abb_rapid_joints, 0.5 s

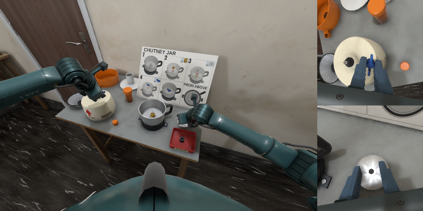R joints 39 37 -58 105 -154 71 48, 523 -144 26, 57 10 -82, 17 -98 0, 32. L joints 78 53 -80 105 -124 73 -1, 564 246 170, 55 1 -84, -69 -56 -46, 15. Torso joints 399. Base. Head -1 44. Camera 111 -2 530, 72 -2 -70, -3 -100 0
T_ROB_R: MoveAbsJ [38.8,36.7,-58.2,105.3,-154.0,71.4,47.9], vmax, fine, tool0;
T_ROB_R: g_MoveTo 32.5;
T_ROB_L: MoveAbsJ [78.0,53.2,-80.0,105.4,-124.1,72.7,-0.6], vmax, fine, tool0;
T_ROB_L: g_MoveTo 14.8;
Set_torso [398.5];
Set_base [0.0,0.0,0.0];
Set_head [-1.4,44.3];

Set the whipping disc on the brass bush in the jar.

T_ROB_R: MoveAbsJ [38.5,36.3,-58.7,104.6,-154.9,71.2,47.9], vmax, fine, tool0;
T_ROB_R: g_MoveTo 0.5;
T_ROB_L: g_MoveTo 0.0;
Set_base [0.0,0.1,0.0];
Set_head [-1.5,44.2];
